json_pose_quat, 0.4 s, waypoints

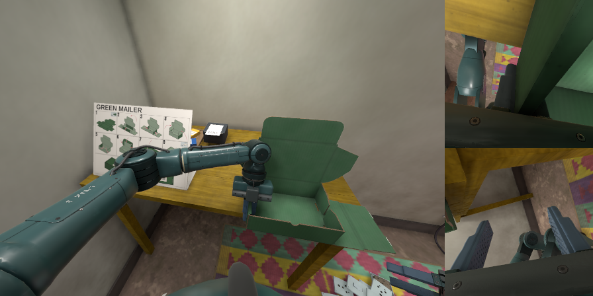R 290 -451 719, 46 72 -51, -14 -51 -85, 68. L 374 -46 804, -39 4 -92, -9 -100 -1, 9. Base. Camera 116 9 1243, 81 8 -58, 10 -100 0
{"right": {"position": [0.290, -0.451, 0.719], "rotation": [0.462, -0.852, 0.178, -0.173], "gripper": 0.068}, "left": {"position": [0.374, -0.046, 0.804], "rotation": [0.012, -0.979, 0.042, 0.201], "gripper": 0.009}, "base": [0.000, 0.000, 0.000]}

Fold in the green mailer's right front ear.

{"right": {"position": [0.300, -0.446, 0.718], "rotation": [0.461, -0.851, 0.180, -0.174]}, "left": {"position": [0.372, -0.046, 0.801], "rotation": [0.012, -0.975, 0.041, 0.217], "gripper": 0.000}}
